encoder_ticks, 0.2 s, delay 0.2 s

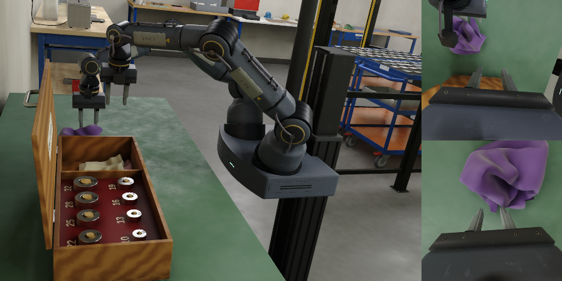R joints 3 59 4 55 -25 68 -81, 637 -225 37, 0 0 -100, 100 0 0, 38. L joints -25 56 12 53 -19 78 -53, 559 -77 182, 0 -17 -99, -100 0 0, 43. Torso joints 515. Base. Camera 713 1295 616, -32 -88 -37, -95 29 12
2077,2717,2097,2672,1759,2826,1131,38,1762,2683,2186,2652,1827,2935,1449,43,515,0,0,2048

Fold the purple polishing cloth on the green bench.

2084,2737,2093,2681,1756,2795,1135,38,1762,2683,2186,2652,1827,2935,1449,43,515,0,0,2048
